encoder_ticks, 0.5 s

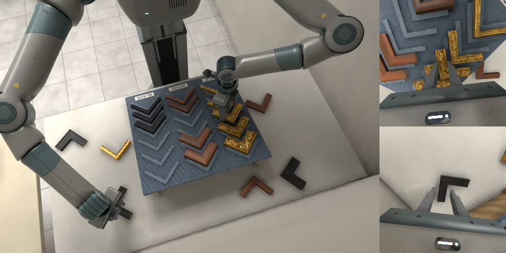R joints 76 42 -106 71 -93 62 -16, 673 -375 46, 0 0 -100, -74 67 0, 47. L joints 81 33 -118 133 -132 76 -25, 432 140 109, 21 0 -98, -69 71 -14, 28. Torso joints 893. Base. Camera 818 -104 1086, -36 9 -93, 28 96 -2
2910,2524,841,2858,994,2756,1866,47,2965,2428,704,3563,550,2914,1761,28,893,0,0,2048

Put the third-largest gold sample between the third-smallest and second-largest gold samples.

2882,2507,842,2824,993,2736,1847,47,2953,2427,700,3547,538,2906,1756,0,893,0,0,2048
